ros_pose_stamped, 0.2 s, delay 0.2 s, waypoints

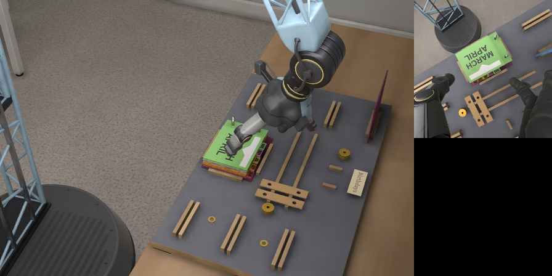R 695 -4 116, -37 16 -91, 61 79 -11, 122, tips 0 -75 177, 30 125 157, 0 70 178, -30 125 157. Camera 867 -978 1002, -21 71 -67, 96 28 -1
pose: {position: {x: 0.6950, y: -0.0044, z: 0.1161}, orientation: {x: -0.327, y: -0.922, z: -0.015, w: 0.207}}
gripper: {position: 0.1222}
thumb: {thumb_x: 0.0000, thumb_y: -0.0754, thumb_z: 0.1766}
index: {index_x: 0.0303, index_y: 0.1246, index_z: 0.1569}
middle: {middle_x: 0.0000, middle_y: 0.0701, middle_z: 0.1783}
ring: {ring_x: -0.0303, ring_y: 0.1246, ring_z: 0.1567}

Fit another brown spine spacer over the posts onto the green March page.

pose: {position: {x: 0.7159, y: -0.0230, z: 0.1204}, orientation: {x: -0.458, y: -0.876, z: -0.008, w: 0.151}}
gripper: {position: 0.0961}
thumb: {thumb_x: 0.0000, thumb_y: -0.0637, thumb_z: 0.1759}
index: {index_x: 0.0303, index_y: 0.1247, index_z: 0.1573}
middle: {middle_x: 0.0000, middle_y: 0.0557, middle_z: 0.1783}
ring: {ring_x: -0.0303, ring_y: 0.1234, ring_z: 0.1578}
